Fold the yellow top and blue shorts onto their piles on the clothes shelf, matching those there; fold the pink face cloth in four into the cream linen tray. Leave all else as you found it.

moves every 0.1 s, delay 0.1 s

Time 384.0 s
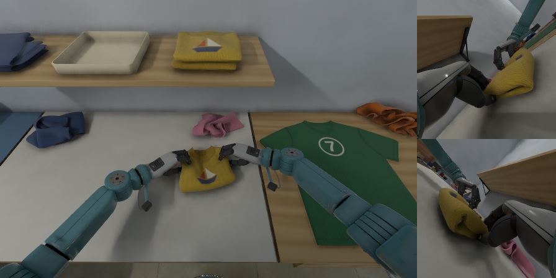C550 R514646349438574524431433527010t516531624i521558626m504554625e582598273 L480646343552574542442567453015t515469625i521439625m504439625e414608250 E500550

R498502501t500505500i500494500m500494500 L502502502t500495500i500505500m500505500
R498503501t500506500i500493499 L502503502t500494500i500506500m500505500
Rt499503499i500493498m500497498 Lt500494500i500506500m500505500
Rt500511497i499490497m500494497 Lt500493499i500507499m500506499
R499503500500500500500t501519494i498486495m500490496 Lt500498499i500508498m500506499
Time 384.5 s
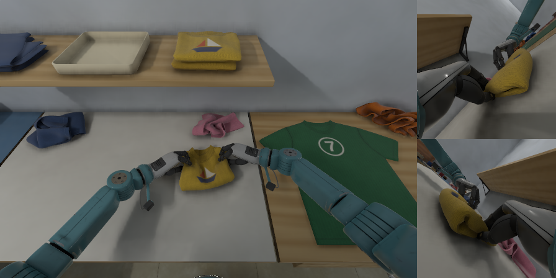C550 R513646350437574524431433527003t516534625i522554627m504551627e581598274 L480647344552574542442567453005t515464625i521444626m504444626e416608251 E500550

R499503500t502524491i498483493m501489495 Li499504499m500507499
Lt500490497i499507497m500503498
Rt502524491 Lt501482495i498511496m500504497
Rm500489494 Lt502475491i498516493m501506495
Lt503475491m501508496
hold
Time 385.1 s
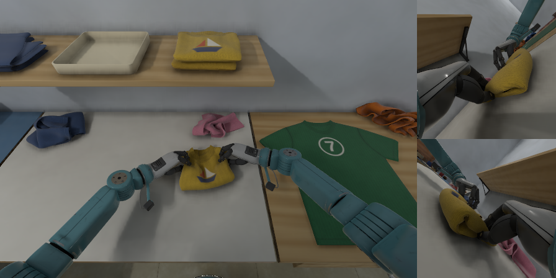C550 R513646350437574524431433527001t516534625i524551626m503550627e581598274 L480647344552574542442567453002t514463625i520446626m504446626e416608251 E500550

hold
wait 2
R500499499 L500498500
R500495499 L500494500
R500491499t502525491e510497499 L499489499
R500487499 L500486499
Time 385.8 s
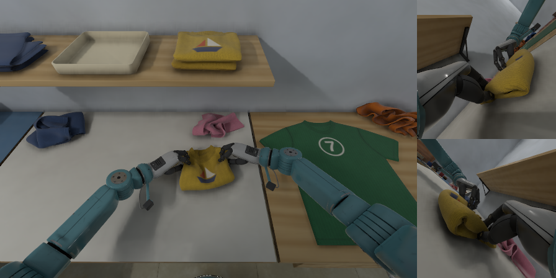C550 R513645349438574524431433527001t516534625i524551626m501550627e582598273 L480646344552574542442567453002t514462625i519446626m504446626e415608250 E500550

R500485499i496484493 L500485499e485493503
R500486499 L500485499
R500488499t502525491 L499487499
R501490499 L500490499501501500500
R500494499
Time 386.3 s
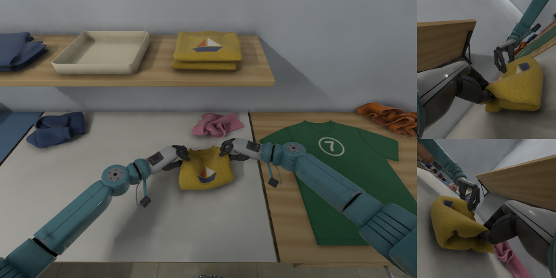C550 R513638349438574524431433527001t514534625i517552626m502549627e587596272 L480638343552575542442567453002t514462625i519446626m504446626e408605252 E500550

R500498500
L500500500
hold
R500500500500501500500
hold
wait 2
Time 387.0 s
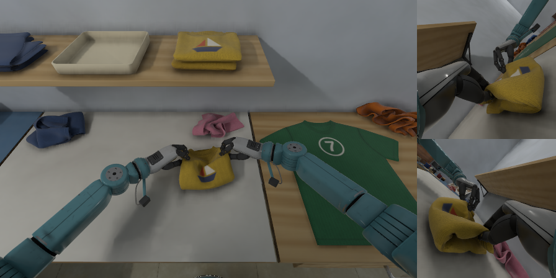C550 R513637349438574524431433527001t514534625i517552626m502549627e588596272 L480637343552574542442567454002t514462625i519446626m504446626e408605252 E500550

hold
R501504500 L499504500
R502508500 L498508500
R502511501 L498511500
R502512501 L499512500499499500500
R501512500 L498512500
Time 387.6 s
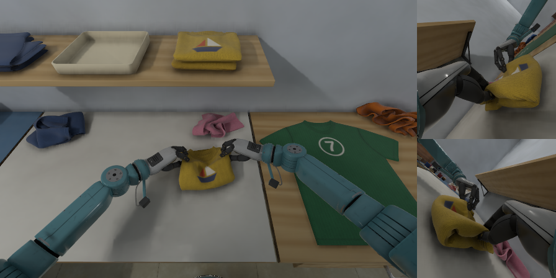C550 R514640349438574525431433527001t514534625i517552626m502549627e587597272 L480640343552574542442567454002t514462625i519446626m504446626e410606251 E500550

R502510500 L498510500
L499506500
R500502500
hold
hold
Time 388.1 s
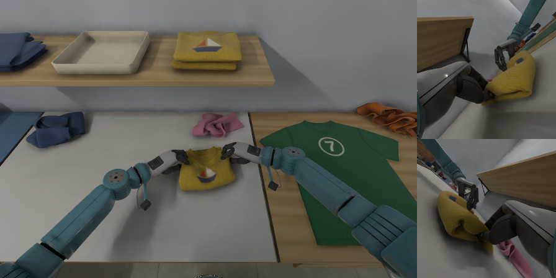C550 R515644349438574524431433527001t514534625i517552626m502549627e584598272 L479644343552575542442567453002t514462625i519446626m504446626e412607250 E500550

hold
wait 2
R500500500500499499500t503521493i503485495m503494496 L501500500500501501500t503480492i501514494m500506496
R500500500499498497500t502508496i504498498m502504498 L501500501499502502500t502494496i502501498m500496498
R499499500499496496500t501493499i503515500m500518499 L501499501498503503500t501510499i502485500m500487499
R499498500498496495500t500487499i500520500m501521499 L501499501497504504500t501517500i501482500m500486500
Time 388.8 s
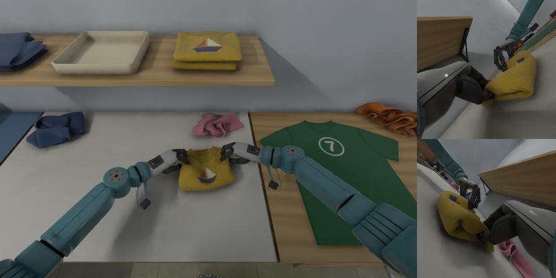C550 R514644349439576523429435526004t515534624i521553626m503553626e585597273 L479644343551576540440565453004t515462624i521444626m504442625e411606251 E500550

R498498500498495494500t500485500i500520499m501518499 L502499501496505505500t500519500i500483499m500486500
R498499500498495493500t500491500i500510499m501508500 L502499501495506506500t500510500i500493499m500493500
R498499500497495491500t500497500i500503499 L502499501495505507500t500503500
R498500501497496490500i500499500 L502500501495505508500t500499500
R497500501498496490500t500501500e502486513 L503500501495505509500
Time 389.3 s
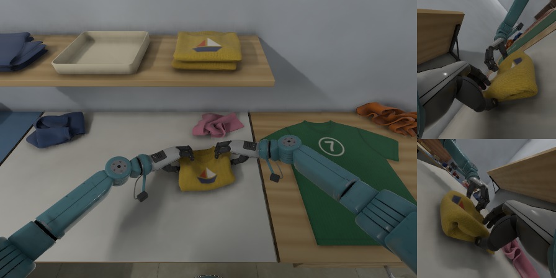C550 R514644348447583515420444522037t515520624i521573625m504573625e586593278 L480643343547583531431556454038t515480624i521427625m504428625e406601259 E500550

R497500501498496491500 L503500501495504509500
R498501501498496491500 L503501501495504508500
R497501500498496490500 L502502501495505508500e499488518
R497501500498496490500 L502501502495505509500i500499500
R498501501498497490500 L501501502495504509500t500496500i500502500m500501500
